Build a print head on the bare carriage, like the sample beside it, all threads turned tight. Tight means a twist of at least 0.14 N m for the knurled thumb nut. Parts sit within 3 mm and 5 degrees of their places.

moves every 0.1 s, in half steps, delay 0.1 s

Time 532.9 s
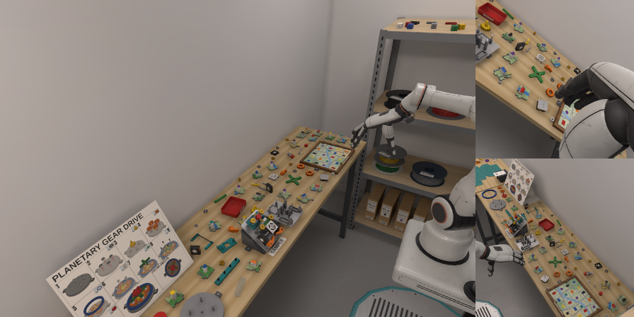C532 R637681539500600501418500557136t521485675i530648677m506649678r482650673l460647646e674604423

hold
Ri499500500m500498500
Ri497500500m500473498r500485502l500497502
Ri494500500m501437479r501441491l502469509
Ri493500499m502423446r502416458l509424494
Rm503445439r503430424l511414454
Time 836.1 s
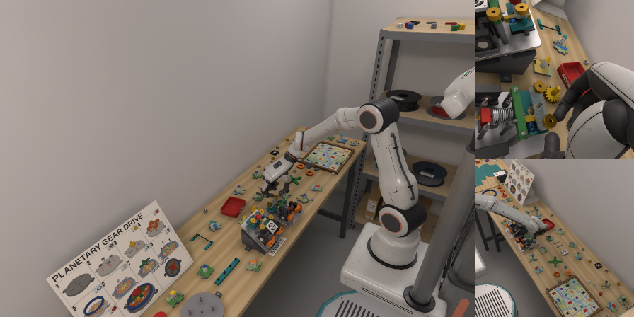C532 R526734532500600499403500477009t525545655i525588657m509562605r485557594l469555584e604610476

R497496473
R506498468t502505499i500501501
R510500467t505507499
R526500482t506510497
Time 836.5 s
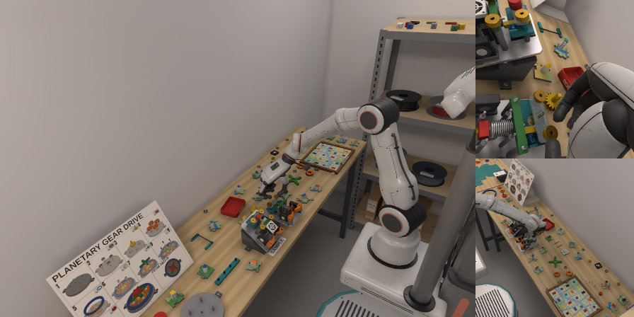C532 R526734528500600500403500477015t521538656i525588656m509562605r485557594l469555584e606609473

R536498501t504510497
R525498518t501504499
R506498524t499499501
R495500530t499497501i500497499
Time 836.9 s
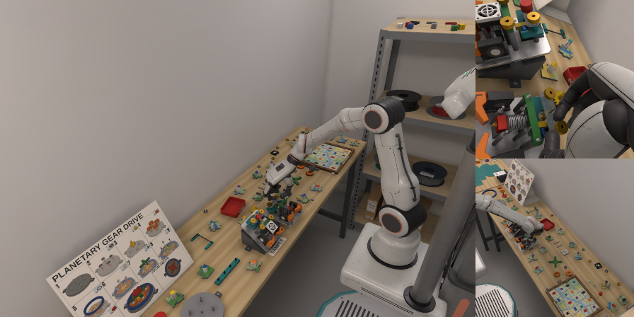C532 R530734528499600500403499477007t526548654i525591658m509562605r485557594l469555584e607608473

R491500529t499497500
R476500512t499498500i500495498
R464500493i500496498
R478498479i500499499
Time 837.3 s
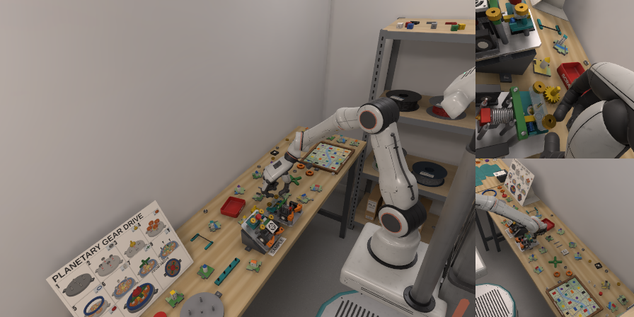C532 R526734532500600499403500477009t525545654i525588656m509562605r485557594l469555584e604610476

R497496473i500501500
R506498468t503505499i500501501
R510500467t505507499
R526500482t506510497
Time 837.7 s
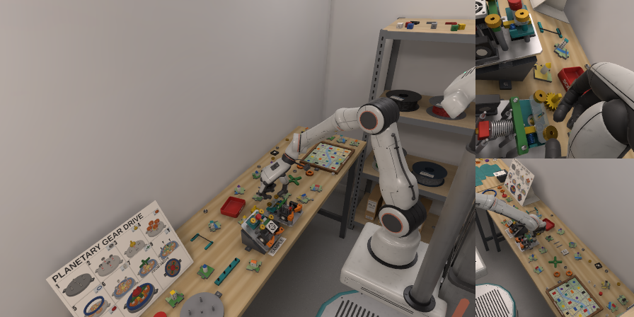C532 R526734528500600500403500477016t521538656i525588657m509562605r485557594l469555584e606609473

R537498503t504510497
R525498518t502504499
R504498523t499499501
R498500529t498497501i500497499
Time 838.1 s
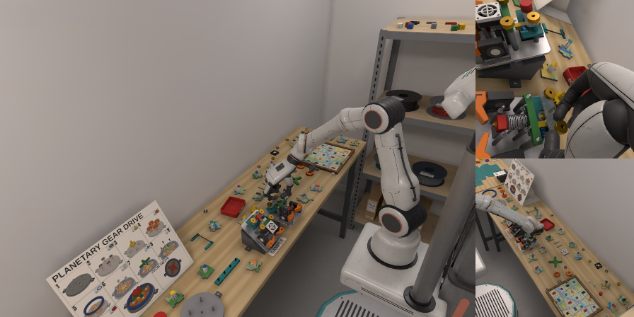C532 R530734528499600500403499477007t526548654i525591658m509562605r485557594l469555584e607608473

R494500528
R476500512i500494498
R463500495
R477498481i500499499
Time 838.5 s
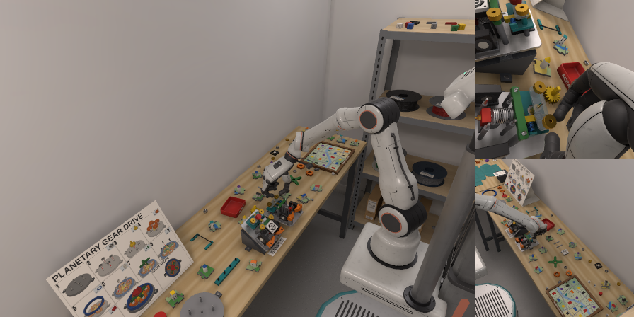C532 R526734532500600499403500477008t524545655i525588657m509562605r485557594l469555584e604610476

R497496473i500501500
R506498468
R510500467t505506498
R526500482t507509497
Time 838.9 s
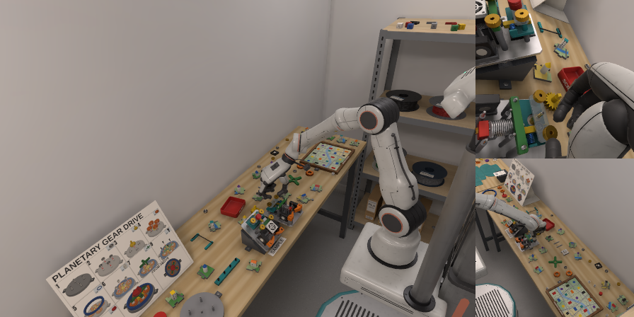C532 R526734528500600500403500477015t521538656i525588656m509562605r485557594l469555584e606609473

R536500501t505510497
R526498516t502504499
R504498523t499499501
R495500530t498497501
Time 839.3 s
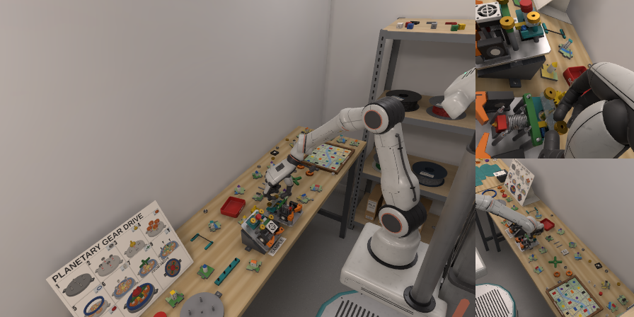C532 R530734528499600500403499477007t527548654i525591657m509562605r485557594l469555584e607608473

R493500529i500496499
R478498513i500495499
R464498493
R476500478
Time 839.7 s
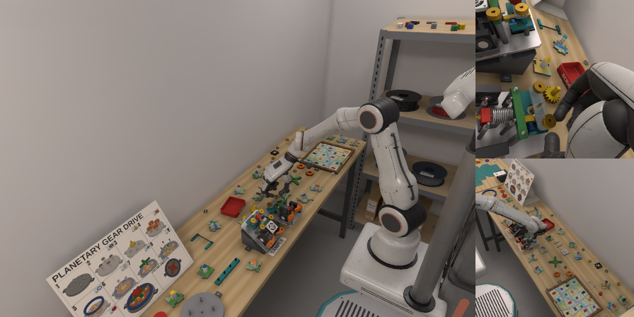C532 R526734532500600499403500477008t525545654i525588657m509562605r485557594l469555584e604610476

R497498473i500501500
R506498468t503505499i500501500
R510500467
R526502482t506509498
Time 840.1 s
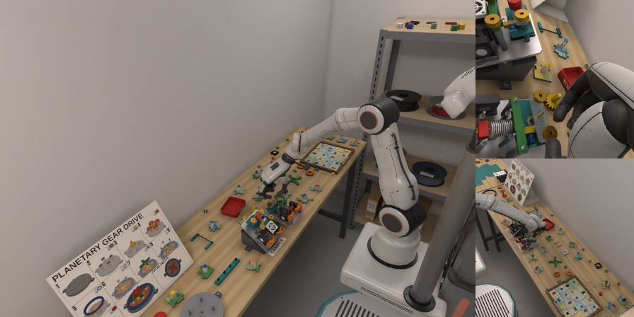C532 R526734528500600500403500477015t521538656i525588657m509562605r485557594l469555584e606609472

R536500501t504510498
R526498516t502504499
R504498523t499499500
R497500531
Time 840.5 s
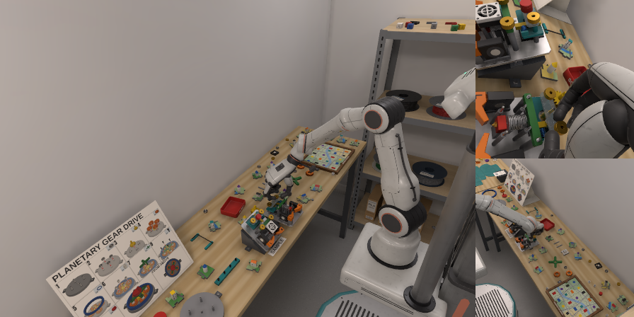C532 R530734528499600500403499477007t526548654i525591657m509562605r485557594l469555584e607608473

R493500529t498497501i500496499
R476500512i500495498
R464500493i500495498
R478498479i500499500
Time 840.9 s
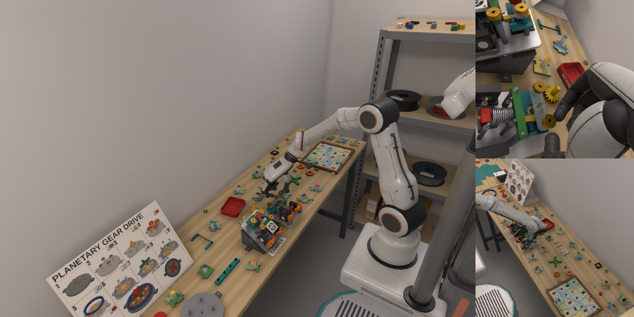C532 R526734532500600499403500477009t524545655i525588656m509562605r485557594l469555584e604610476

R497496473
R506498468t503505499
R510500467t505507498i500501500
R526500482t506510497
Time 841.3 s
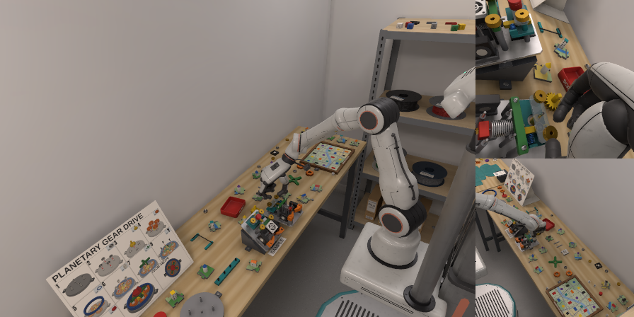C532 R526734528500600500403500477015t521538657i525588657m509562605r485557594l469555584e606609472

R535498503t504510497
R525498518t502504499
R504500523t499499501
R498500529t498497501i500497499
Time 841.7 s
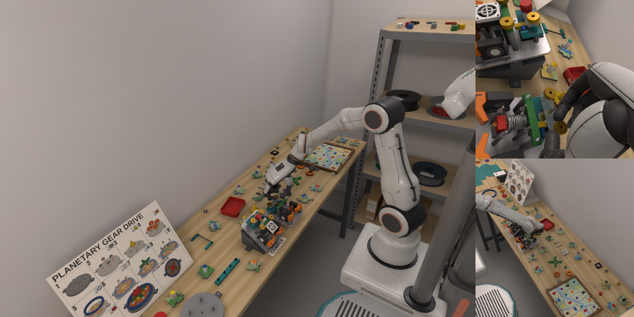C532 R530734528499600500403499477007t526548654i525591657m509562605r485557594l469555584e607608473

R494500528
R476500512i500495498
R464500493t500499500i501495499
R477498481i500499500
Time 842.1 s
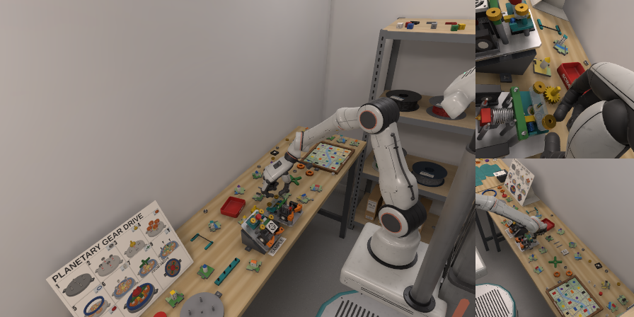C532 R526734532500600499403500477008t524545655i525588656m509562605r485557594l469555584e604610476

R497496473
R506498468t503505499i500501500
R510500467
R526500482t506509498
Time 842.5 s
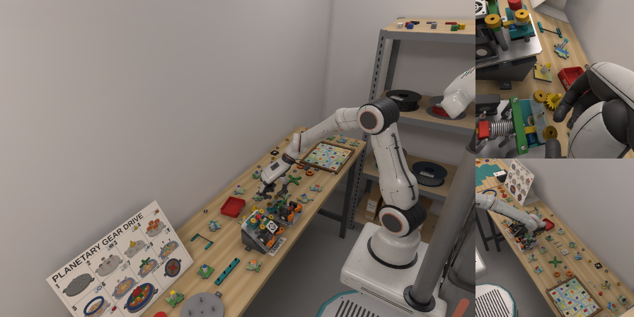C532 R526734528500600500403500477015t521538656i525588656m509562605r485557594l469555584e606609473

R537500499t505510497
R528500504t502504498
Rt499499500
R504498500t498497501
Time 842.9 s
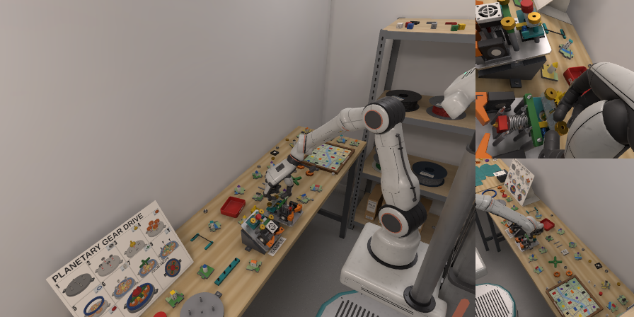C532 R531734527499600500403499477006t527548653i525590657m509562605r485557594l469555584e608608471

hold
R503498503i500498500
R500500513
R497500525i500497499
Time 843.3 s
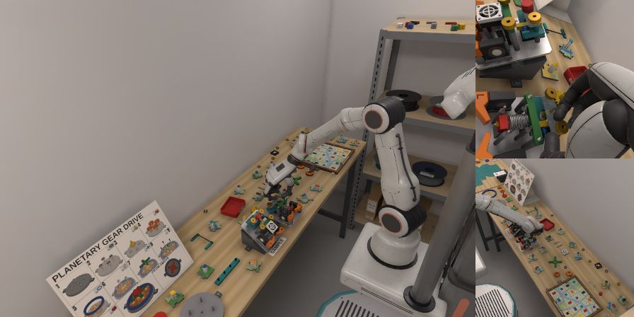C532 R531734527500600500403500477009t525545654i525590657m509562605r485557594l469555584e608608472

R496498533
R495500530i500494498
R479500511i500493498
R464500493
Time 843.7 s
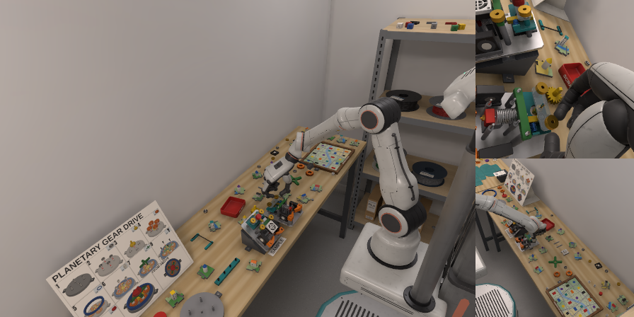C532 R529734533500600500403500477009t525545654i525589657m509562605r485557594l469555584e605610476

R475498480i500499500
R496496475i500502500
R506498468t502505499
R512500468
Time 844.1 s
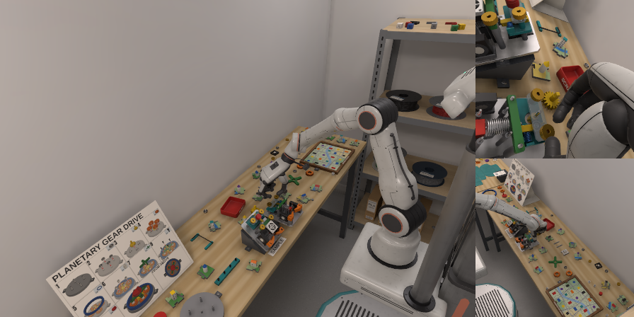C532 R525734530500600500403500477013t520540656i525587656m509562605r485557594l469555584e605609473

R526502482t506509498
R536500501t505509498
R526500516t502503499
R506498524t499499500
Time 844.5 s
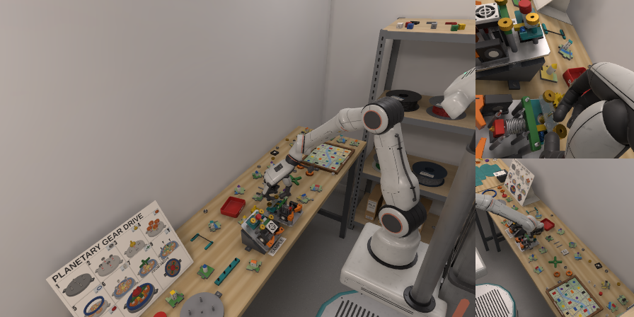C532 R530734527499600500403499477007t526548654i525590657m509562605r485557594l469555584e608608472

R496500533t498497501
R493502529i500495499
R478500513
R464498493i500495499
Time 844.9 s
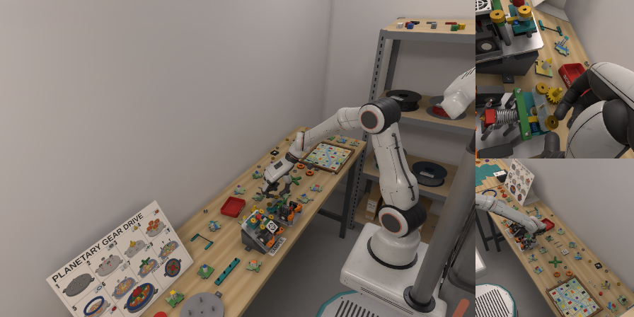C532 R529734533500600500403500477009t525545655i525589657m509562605r485557594l469555584e605610476

R478498479i500499500
R497498473i500501500
R505500470t502505498
R511502470t505506498
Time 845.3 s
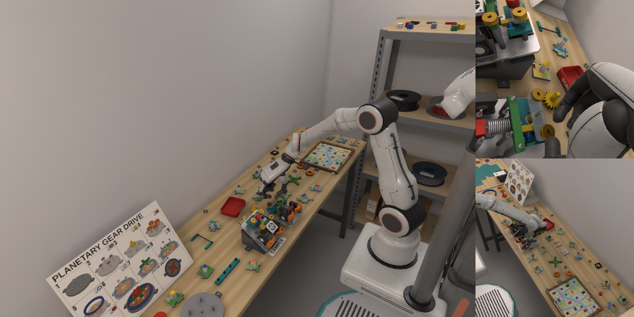C532 R525734530500600500403500477014t520540656i525588657m509562605r485557594l469555584e605609473

R527502480t506508498
R537500499t505509498
R525498518t502503499
R505498526t499499500
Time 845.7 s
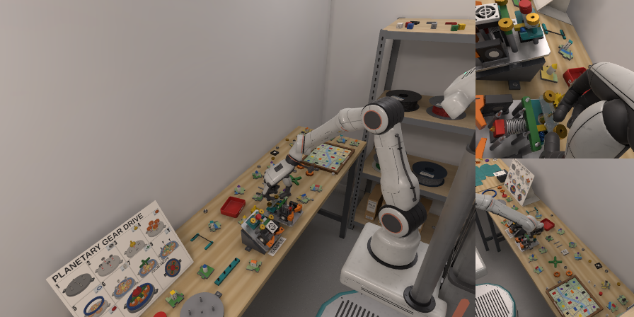C532 R531734527499600500403499477007t526547654i525590657m509562605r485557594l469555584e608608472

R497500531
R493500529t498498501i500496499
R476500512i500494499
R464498493i500495499
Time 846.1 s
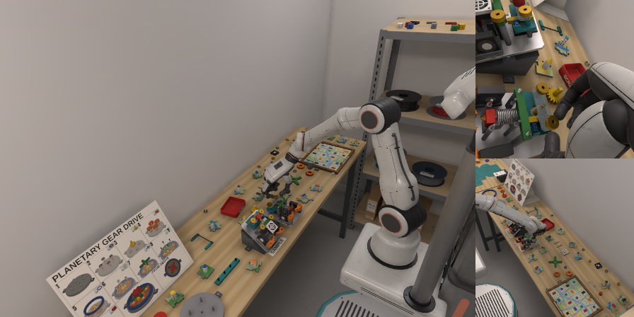C532 R529734533500600500403500477009t524546654i525590657m509562605r485557594l469555584e605610476

R477498481i500499499
R499498474i500501500
R506498468
R507500471t505506498
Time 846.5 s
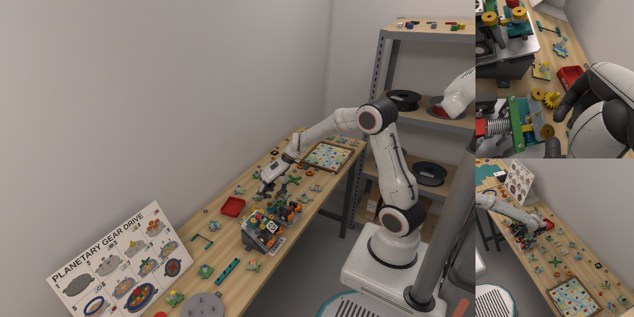C532 R525734530500600500403500477013t520540656i525588656m509562605r485557594l469555584e605609473

R510502491t507508498
R514502509500496500500t507509498
R510500514500480500500t505508498
R502500505500464500500t502506499
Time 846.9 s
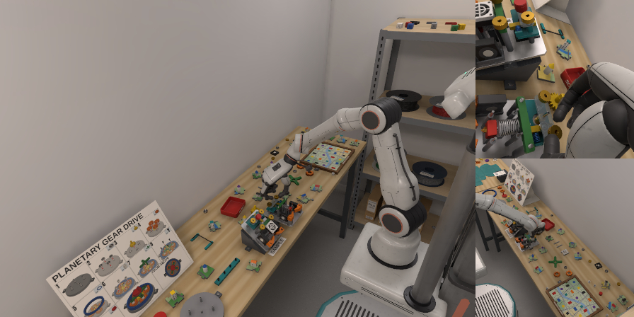C532 R528734529500600500403500474008t526545654i525588657m509562605r485557594l469555584e605610475

R500500500500456500500t500504499
R499500497498458499500
R498500499498474499500t498502499
Rt497502499
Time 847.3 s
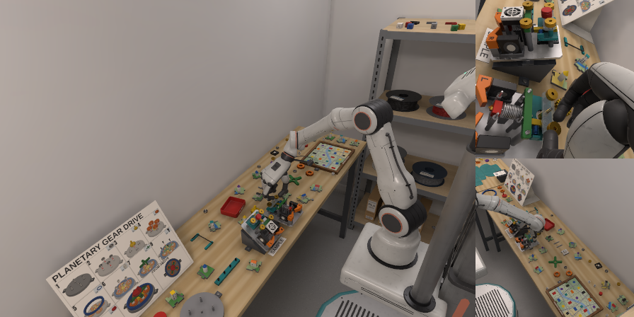C532 R528734529500600500415500447007t528547654i525588657m509562605r485557594l469555584e601613480

Rt496501500
Rt496501500
Rt497500500i500497500
Rt499499500i501495500
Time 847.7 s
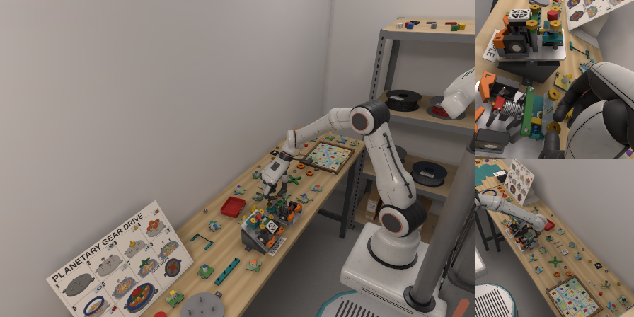C532 R528734529500600500416500446007t525547654i525588657m509562605r485557594l469555584e601613481

R499500497
Ri500499500
Rt501509497i501493496m500500498r500500498l501500498
Rt501517493i502487492m500499495r500500496l501501496
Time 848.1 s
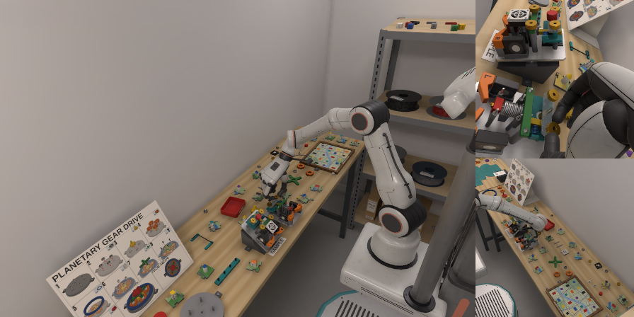C532 R527734529500600500416500446007t525545654i526585657m509562605r485557594l469555584e601614481

Rt502522491i503482490r500500496
Rt502521491m500500495r500500496l501501496
Rm500500495r500500496l501501497
Rr500501496l501501497
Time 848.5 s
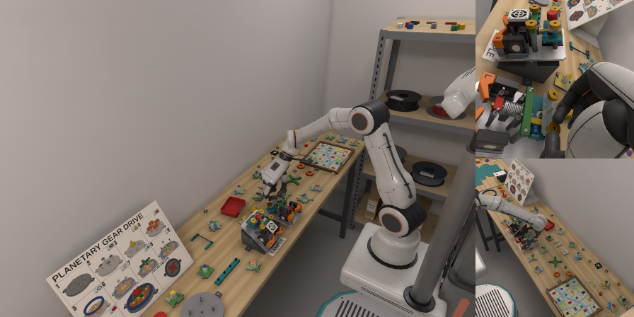C532 R527734529500600500416500446004t525547654i525584656m509561599r486557589l470557579e601614481

Rt502521490m500500496r500501496l500501497
Rm500500496r500501496l500501497
R501500498500504500500
R501500498500518500500m500501496r500501496l500501497
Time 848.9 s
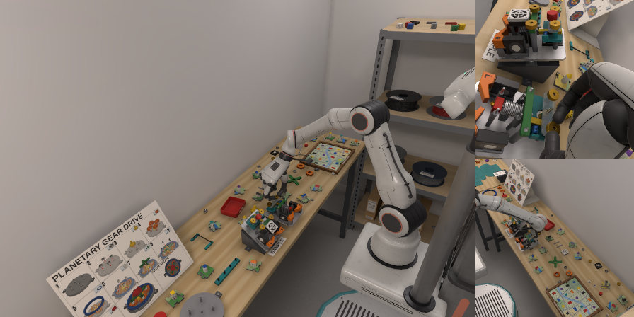C532 R527734529500600500416500446004t525547654i525584656m509561593r486558584l469558575e601613480

R501500498500532500500
R500500500500538500500
R500500500502538501500m500502498r499502498l500501499
R500500500502538501500
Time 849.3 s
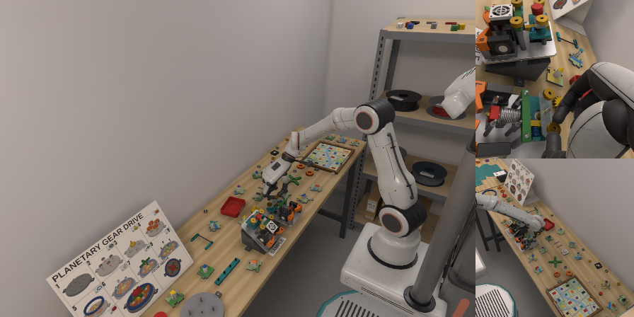C532 R528734529500600499406500467004t523547654i525584656m509562590r486559581l469559573e605610475

R500500500502540501500
R500500500502540501500
R500500500502538501500
R502500501500538500500
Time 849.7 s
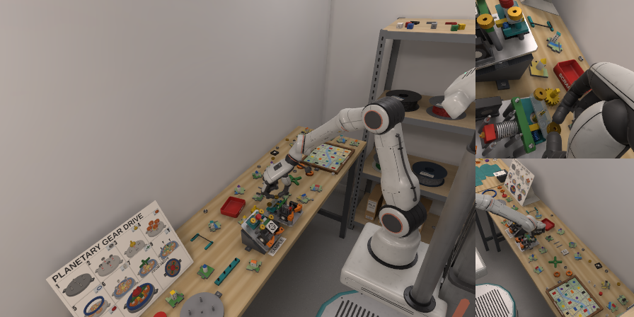C532 R528734529500600500400500496005t522547654i525584656m509564589r485560580l468560572e608607469

R502500501500536500500
R500500500503522499500
R500500500
hold
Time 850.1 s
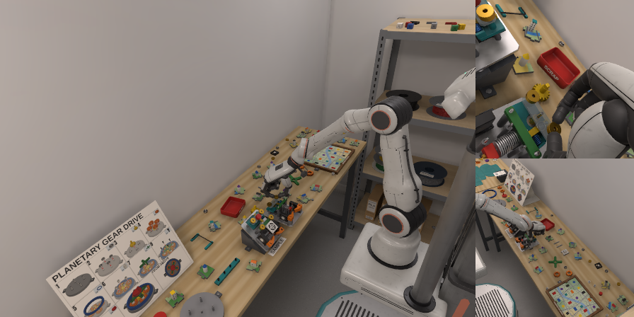C532 R528734529500600500401500516005t522548654i525584656m509564589r485560580l468560572e610605465

Rt506521489r500501499
hold
hold
hold
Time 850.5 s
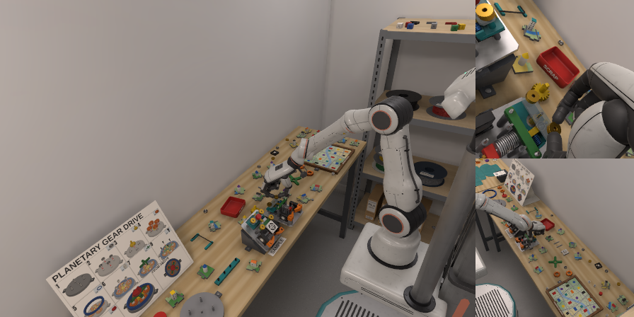C532 R528734529500600500401500516005t522548654i525584656m509564589r485561579l468560572e610605465

hold
Rt506517492i503486493
Rt502507498i501495498
Rt500499500i500501500
R501500498
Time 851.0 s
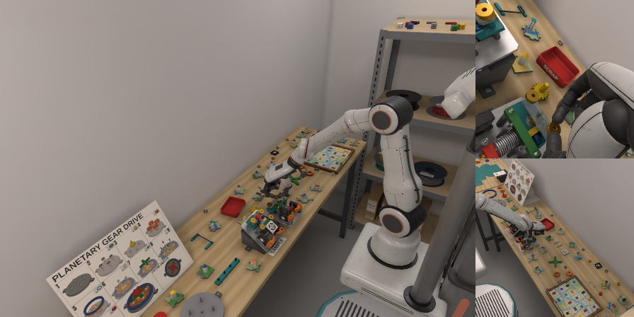C532 R528734529500600500401500516006t522547655i526584656m509564589r485561579l468560572e610605465

Rt500498500i500502500
Rt500498500i499502500
Rt500498500i499503500
Rt500498500
